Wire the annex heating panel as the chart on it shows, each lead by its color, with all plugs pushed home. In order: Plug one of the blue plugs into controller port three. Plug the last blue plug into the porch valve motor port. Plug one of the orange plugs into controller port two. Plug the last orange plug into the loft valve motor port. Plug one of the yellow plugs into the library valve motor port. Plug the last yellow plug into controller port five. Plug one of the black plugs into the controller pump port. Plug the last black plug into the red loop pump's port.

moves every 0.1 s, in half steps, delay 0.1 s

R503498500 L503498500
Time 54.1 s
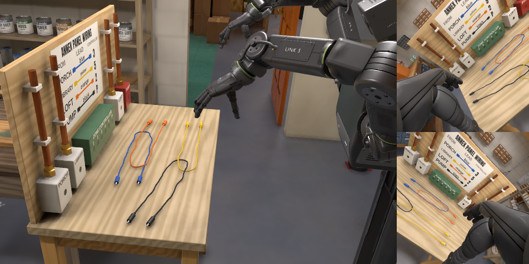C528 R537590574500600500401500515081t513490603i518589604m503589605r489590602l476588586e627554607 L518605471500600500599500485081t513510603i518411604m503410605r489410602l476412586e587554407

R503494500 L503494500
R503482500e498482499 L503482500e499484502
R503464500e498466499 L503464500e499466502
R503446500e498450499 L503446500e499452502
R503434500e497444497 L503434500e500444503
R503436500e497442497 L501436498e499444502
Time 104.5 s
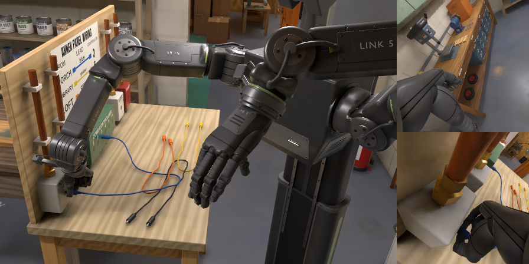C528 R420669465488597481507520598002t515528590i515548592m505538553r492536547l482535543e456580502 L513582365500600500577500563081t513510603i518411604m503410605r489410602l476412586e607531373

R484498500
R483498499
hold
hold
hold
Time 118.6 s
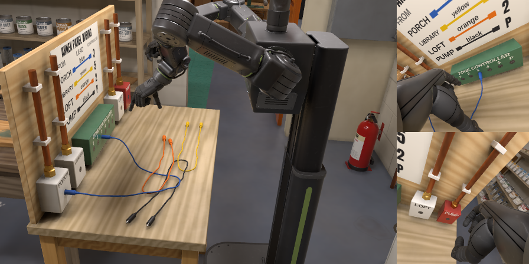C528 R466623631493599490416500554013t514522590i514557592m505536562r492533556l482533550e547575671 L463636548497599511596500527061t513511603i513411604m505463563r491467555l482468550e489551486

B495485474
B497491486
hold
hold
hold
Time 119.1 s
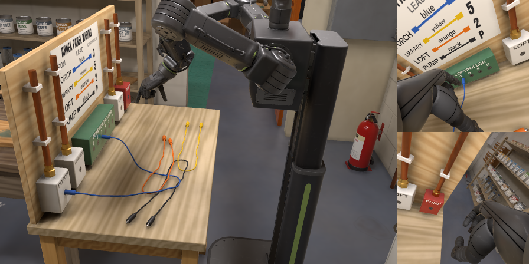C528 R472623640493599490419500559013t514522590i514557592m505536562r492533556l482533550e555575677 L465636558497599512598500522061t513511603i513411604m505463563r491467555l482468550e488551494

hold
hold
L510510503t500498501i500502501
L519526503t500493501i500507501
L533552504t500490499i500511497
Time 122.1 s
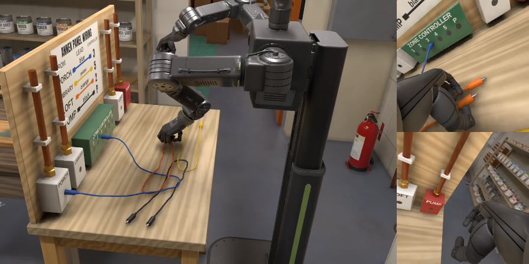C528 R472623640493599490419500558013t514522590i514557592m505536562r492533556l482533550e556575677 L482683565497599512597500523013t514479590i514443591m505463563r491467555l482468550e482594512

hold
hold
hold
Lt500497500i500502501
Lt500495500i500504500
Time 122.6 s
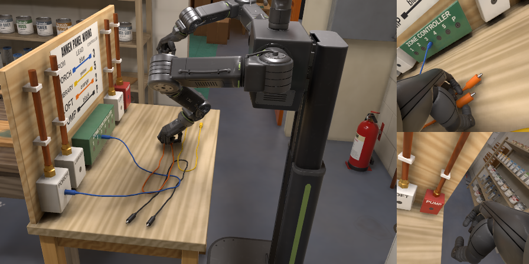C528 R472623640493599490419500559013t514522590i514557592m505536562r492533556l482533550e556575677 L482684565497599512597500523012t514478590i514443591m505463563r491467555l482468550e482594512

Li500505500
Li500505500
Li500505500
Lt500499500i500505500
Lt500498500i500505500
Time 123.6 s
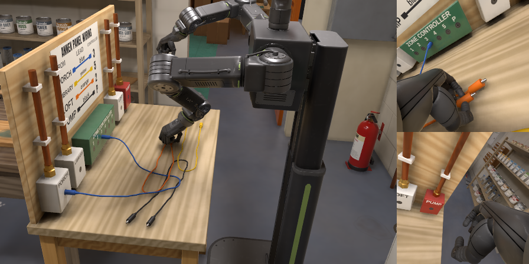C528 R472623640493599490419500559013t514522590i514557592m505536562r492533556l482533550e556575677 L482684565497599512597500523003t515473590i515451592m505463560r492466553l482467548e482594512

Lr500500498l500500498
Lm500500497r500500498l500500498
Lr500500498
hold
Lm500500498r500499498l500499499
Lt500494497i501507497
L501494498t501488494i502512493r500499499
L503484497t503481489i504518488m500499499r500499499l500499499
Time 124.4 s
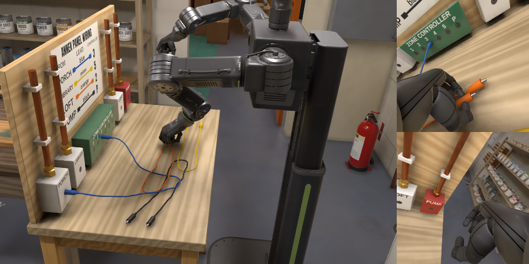C528 R472623640493599490419500559013t514522590i514557592m505536562r492533556l482533550e556575677 L482684565497599512597500523003t515473590i515451592m505463555r492466549l482466545e482594512

L501470496500494500500t503480489i504519487m500499499
L496456492501488498500m500499498r500499499l500499499e495464490
L492444488504478495500t502480488r500499499e495450490
L486436483505470494500l500500499e496440486
L483432480508462494500r500499499e497434485
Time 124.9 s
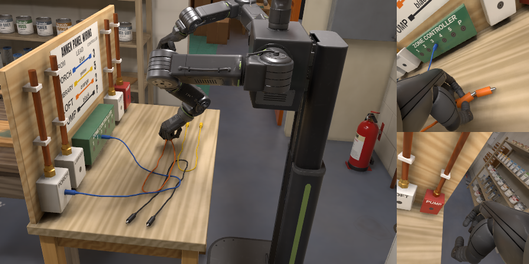C528 R472623640493599490419500558013t514522590i514557592m505536562r492533556l482533550e556575677 L481677564497599513595499530003t515472591i515452592m505462553r492464548l482465544e481587510

L481430479509458492500e500436482
L481432476509454492500e503432484
L480434475508454491500e506432484
L472444468508454491500e507434480
L466458463508454491500e508440481
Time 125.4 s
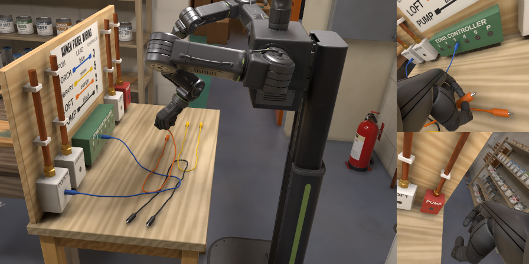C528 R472623640493599490419500558013t514522590i514557592m505536562r492533556l482533550e556575677 L477663560498598518582491556003t515472591i515452592m505462553r492464547l481465543e481573506

L458474457509454492500e508450478
L452486451509454492500e506462474
L450492447509454492500e503478466
L447496445509454492500
L447498445509454492500
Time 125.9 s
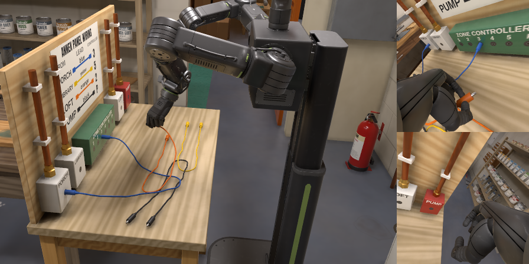C528 R472623640493599490419500558013t514522590i514557592m505536562r492533556l482533550e556575677 L468659551497597524560483578003t515472591i515452592m505462553r492464547l481465543e482566500

L447500445508454491500
L447502445508454491500
L449506446509454492500
L452514446508454494500
L453520447508454494500
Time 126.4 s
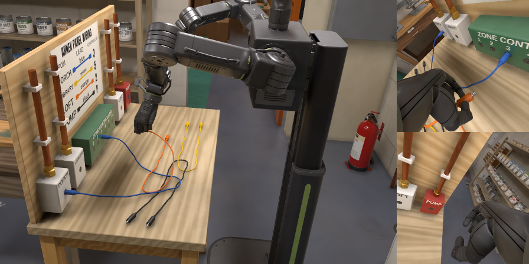C528 R472623640493599490419500558013t514522590i514557592m505536562r492533556l482533550e556575677 L457660541494596529531474592002t515472590i515452592m505462553r492464547l481465543e482569491

L456520452508458494500
L464518462507466495500
L478512473505478497500
hold
hold
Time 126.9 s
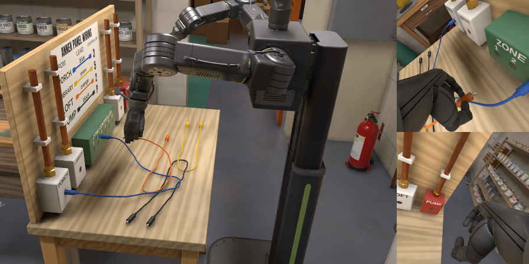C528 R472623640493599490419500558013t514522590i514557592m505536562r492533556l482533550e556575677 L449663534491595531507469595002t515472590i515452593m505462553r492464547l481465543e481574486

L501500496500498500500
hold
hold
L490504499
L476508501
L451516503500498497500t503481489i505519485
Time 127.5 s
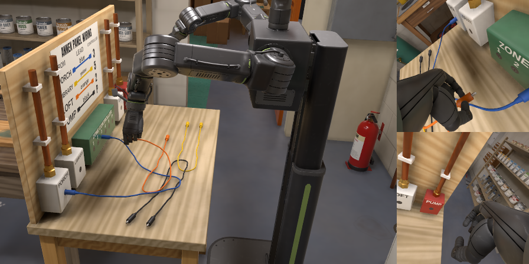C528 R472623640493599490419500559013t514522590i514557592m505536562r492533556l482533550e556575677 L448664533491595531505469595002t515472590i515452593m505462553r492464547l481465543e481575487

L431524504
L420526505500496497500
L422524505
L436514504501498498500
L455508501
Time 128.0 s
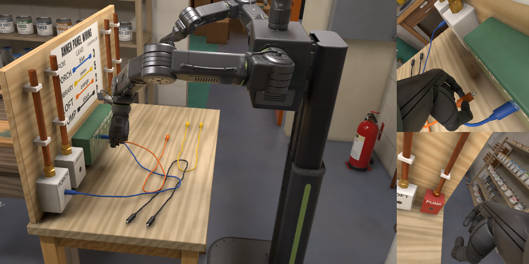C528 R472623640493599490419500559013t514522590i514557592m505536562r492533556l482533550e556575677 L434669534493595530503470595002t515472591i515452593m505462553r492464547l481465543e480583494

L474502499
hold
hold
hold
hold
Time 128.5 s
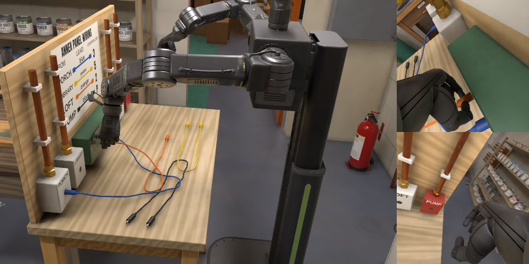C528 R472623640493599490419500559013t514522590i514557592m505536562r492533556l482533550e556575677 L429669535493595531503469595003t515472591i515452593m505462553r492464547l481465543e480585496

L497498497500500503500
L493498499
L490498499
L490498499
L490498499
L491500498
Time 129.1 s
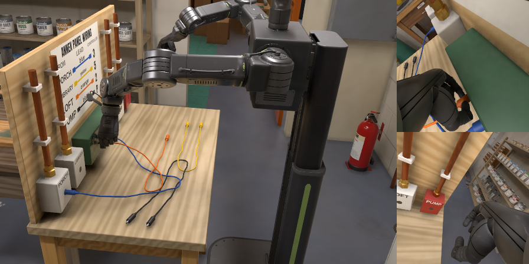C528 R472623640493599490419500559013t514522590i514557592m505536562r492533556l482533550e556575677 L428669535492595531503469595003t515472591i515452592m505462553r492464547l481465543e480586497

hold
L494500498
hold
hold
hold
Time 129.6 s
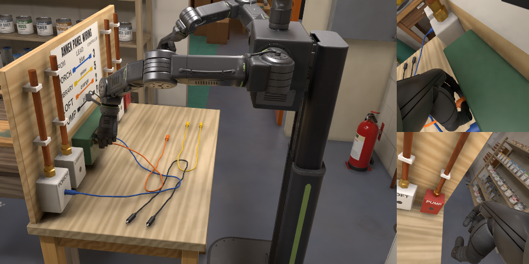C528 R473623640493599490419500558013t514522590i514557592m505536562r492533556l482533550e556575677 L427669535492595531503469595003t514472591i515452592m505462553r492464547l481465543e480587497

L493498499
L490498499
L487498502
L485498503
L485498503
L485498503
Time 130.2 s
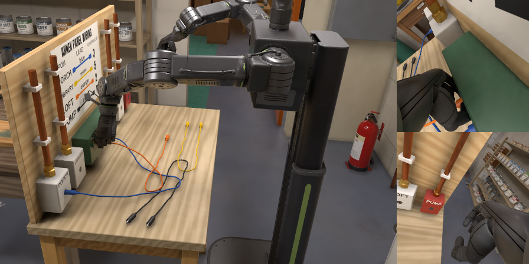C528 R473623640493599490419500558013t514522590i514557592m505536562r492533556l482533550e555575676 L426669535492595531503469595002t513472590i515452593m505462553r492464547l481465543e480588499

hold
hold
hold
hold
L496498499t505486492i503516489
L500498497t502495498i501506497
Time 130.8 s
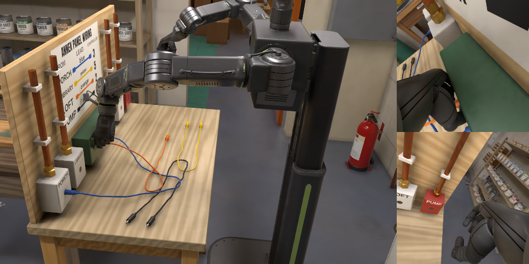C528 R473623640493599490419500558013t514522590i514557592m505536562r492533556l482533550e555575676 L425669535492595531503469595002t512471590i515451593m505462553r492464547l481465543e480588499

L504494495t500501500i500499500
L507486495t500501500
L518470491500500500500t500502500i500499500
L533454489t500503500i500498500e499454473
L549444492499506502500t500505500i499494499m500500501r500501501l500500501e504440464
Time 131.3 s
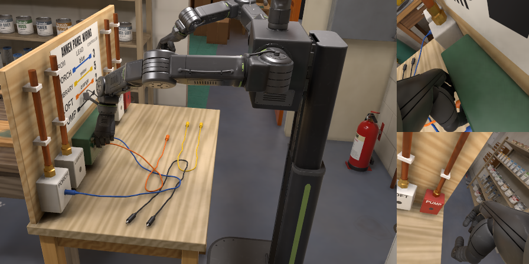C528 R472624640493599490419500559013t514522590i514557592m505536562r492533556l482533550e556575677 L426667535492595531503469595005t512473590i515449593m505462553r492464547l481465543e480584496

L558446500497514503500t501503500i499495499m500501505r500500503l501502502e507438467
L562458513497526503500t502501500m500502506r500501504l501501504e507446480
L560474528496536505500t502500500i500500499m500501506l500501503e506458492
L558486536495542506500t502500500m500500504r500502504l500500502
L557492541494546508500m500500503r500501504l500500501
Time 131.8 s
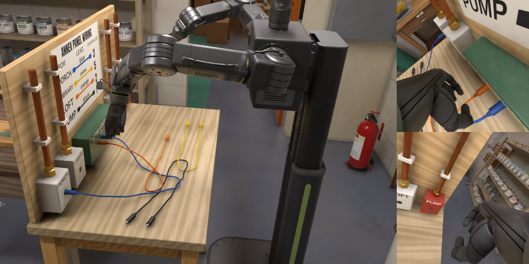C528 R472623640493599490419500559013t514522590i514557592m505536562r492533556l482533550e556575677 L437659537493595530517471594010t513476590i514444592m505464560r492465551l482467547e481573492

L557494541494548508500r500501503l500500501
L557496541494548508500l500500501
L559496542494548508500r500500501l500500501
L557496544494548508500l501500502
L556496542494548508500
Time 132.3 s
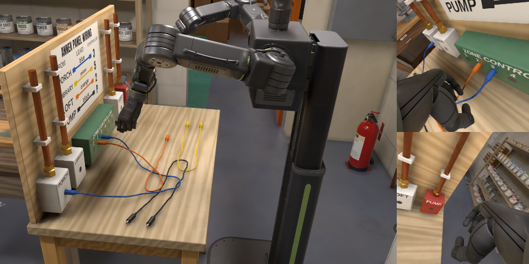C528 R472623640493599490419500558013t514522590i514557592m505536562r492533556l482533550e556575677 L448658546497596527549478585010t514476590i514445591m505464562r492466555l482467548e482568495

L556498542494548508500
L556496542494548508500
L557496544494548508500
L557496544494548508500
L556498542494548508500
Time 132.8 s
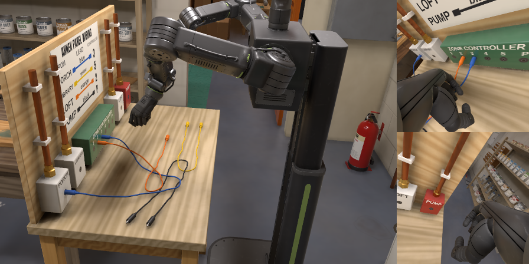C528 R472623640493599490419500559013t514522590i514557592m505536562r492533556l482533550e556575677 L459657555500597523575485565010t514476590i514445591m505464562r492466555l482467550e483565501

L554500541495548506500e502500525
L553504540495548506500e499512520
L550516537495548509500e496522520
L545528533495548509500e496528526
L541542529495550509500e493542520
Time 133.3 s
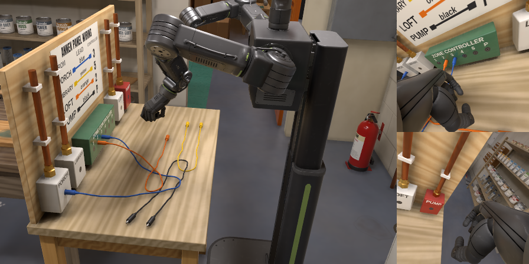C528 R472623640493599490419500559013t514522590i514557592m505536562r492533556l482533550e556575677 L469659563501598518593492537010t514476590i514445591m505464562r492466555l482467550e483567506

L536550525495548509500e491550513
L535554524494548508500e491556511
L533554523495546509500e492560509
L528550519496542507500e493562502
L525542516498536506500e494560495
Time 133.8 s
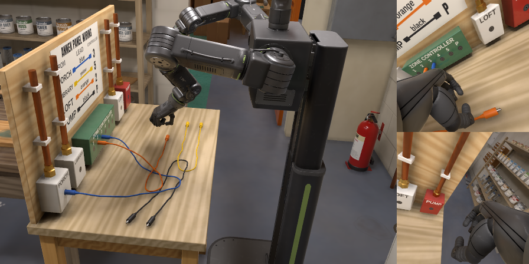C528 R472623640493599490419500559013t514522590i514557592m505536562r492533556l482533550e556575677 L476669569501599513600498505010t514476590i514445591m505464562r492466555l482467550e481578509

L518528510497524503500e495542490
hold
hold
L501502498502502501500
L501500498
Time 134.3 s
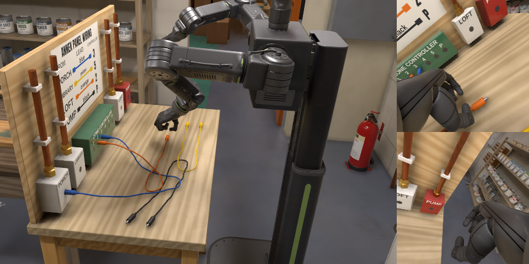C528 R472623640493599490419500558013t514522590i514557592m505536562r492533556l482533550e556575677 L478673570501599512600500491010t514476590i514445591m505464562r492466555l482467550e480583508

hold
hold
L503506500t500502500i500498500
L502516504500498500500
L504530508
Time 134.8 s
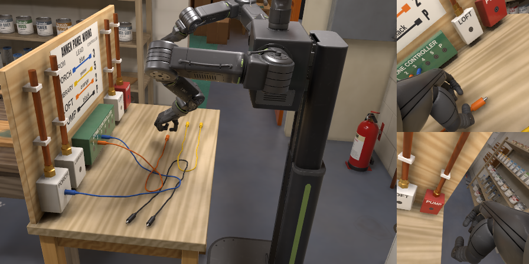C528 R472623640493599490419500559013t514522590i514557592m505536562r492533556l482533550e556575677 L478675571501599512600500491012t514478590i514443591m505464562r492466555l482467550e480584508

L502540510500496500500
L504542508
L502538507
L502530504
L503522500e503532500
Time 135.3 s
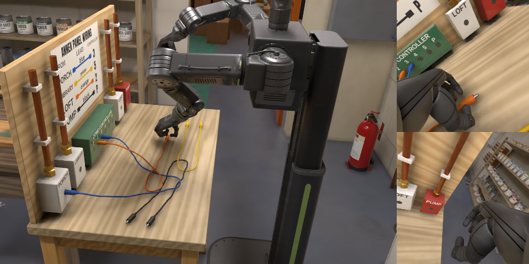C528 R472623640493599490419500559013t514522590i514557592m505536562r492533556l482533550e556575677 L478682573501599512600500493012t514478590i514443591m505464562r492466555l482467550e481591511

hold
L501506498
hold
hold
hold
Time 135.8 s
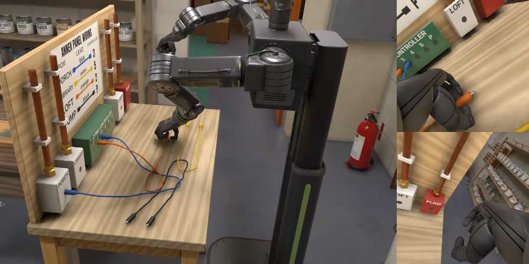C528 R472623640493599490419500558013t514522590i514557592m505536562r492533556l482533550e556575677 L478684573501599512600500493012t514478590i514443591m505464562r492466555l482467550e481594511

Lt500498500i500502500
Lt500495500i500505500
hold
Li500505500
Li500505500
Lt500499500i500505500
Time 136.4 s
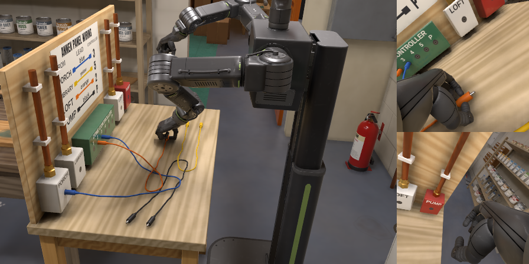C528 R472623640493599490419500559013t514522590i514557592m505536562r492533556l482533550e556575677 L478684573501599512600500493005t514473590i515449592m506464562r492466555l482467550e481594510

Lt500503500i500501500
Lt500499499i500502499r500500499
Lt501497498i501503498m500500497r500500497l500500498
hold
Lt501496499i501504498m500500497l500500498
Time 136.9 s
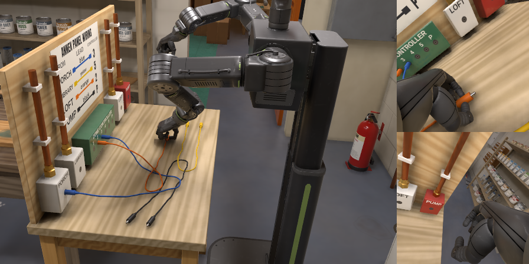C528 R472623640493599490419500558013t514522590i514557592m505536562r492533556l482533550e556575677 L478684573501599512600500493004t515474590i516451591m506464560r492466553l482467548e481594510

Lm500500497r500500498l500500498
Lr500500498
Lt500494498i501506498m500500498r500500498l500500498
L503490497t501488495i502511494m500499498l500499498
L503482497500498500500t502482490i503517489r500499498
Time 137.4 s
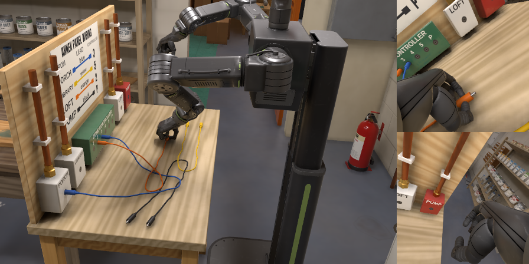C528 R472623640493599490419500559013t514522590i514557592m505536562r492533556l482533550e556575677 L478684573501599512600500493003t515473590i516452592m506463556r492466550l482466545e481593510

L501464493501494498500t502481489i503518487m500499498l500499499
L498450490501486498500t502481489i504519487r499499498l500499499
L496438483504474498500m500500498l500499499
L494432476504464498500r500499498
L492428472504456498500l500500499e500444494
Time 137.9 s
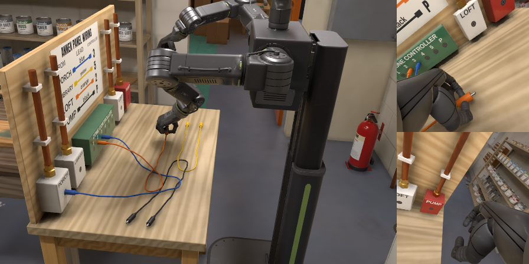C528 R472623640493599490419500558013t514522590i514557592m505536562r492533556l482533550e556575677 L478674571500599514600499505002t514472590i515452592m506463553r491465548l482465544e480588507

L490426468504452495500e503422503
L490428465504450495500e510406513
L488434461504450495500e512408508
L485450453503450497500e511424499
L480466441503450497500e512438495
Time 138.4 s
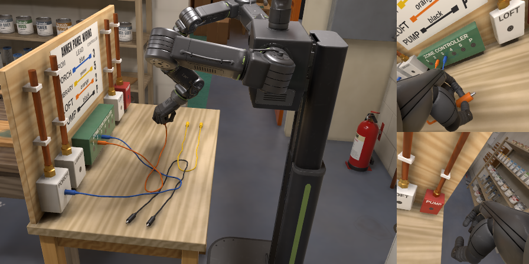C528 R472623640493599490419500559013t514522590i514557592m505536562r492533556l482533550e556575677 L475661564498599517593496537002t514472590i515452592m506463553r492464547l482465543e482572508

L476482432504448495500e507458480
L474490425505448497500e502476467
L473496424505448497500
L472498421505450497500
L472500421504450495500
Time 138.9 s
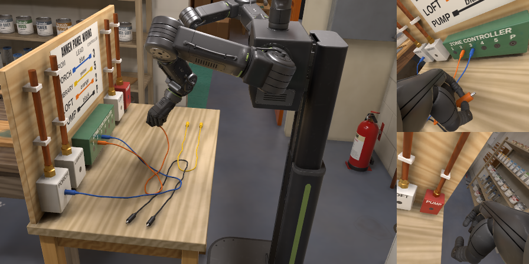C528 R472623640493599490419500558013t514522590i514557592m505536562r492533556l482533550e556575677 L469659550494598519574492567002t514472590i515452592m506463553r492464547l482465543e482567501

L472500421504450495500
L472500421504450495500e502498452
L474500423503450497500e507478467
L473500424504450498500e511464481
L473498424504448498500e511468481
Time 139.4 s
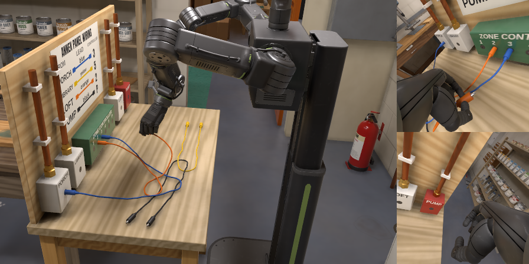C528 R472623640493599490419500558013t514522590i514557592m505536562r492533556l482533550e556575677 L463659535490598519547488587002t514472590i515453592m506463553r492464547l482465543e483564492

L471498423505448497500e509482468
L472498421504448495500
L472498421504450495500
L472498421505450497500
L471500423505450497500
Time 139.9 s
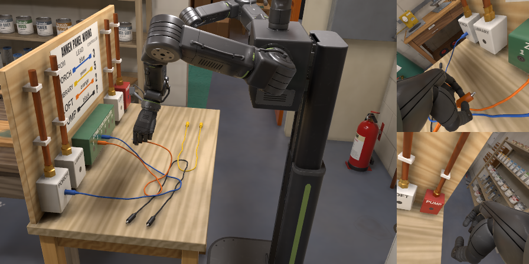C528 R472623640493599490419500558013t514522590i514557592m505536562r492533556l482533550e556575677 L457659520486597518513483598002t514472590i515452592m506463553r492464547l482465543e485562483

L474500423503450497500
L474500423503450497500
L474500423503450497500
L473500424505450497500
L473500424505450497500
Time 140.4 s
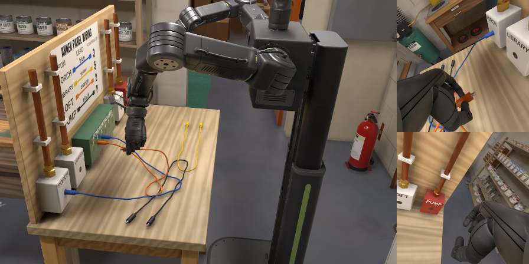C528 R472623640493599490419500558013t514522590i514557592m505536562r492533556l482533550e556575677 L451659505482597515478481596002t514472590i515452592m506463553r492464547l482465543e486565473

L475498431504456498500
L481498442504462498500
L488498461
L494498479500486500500
hold
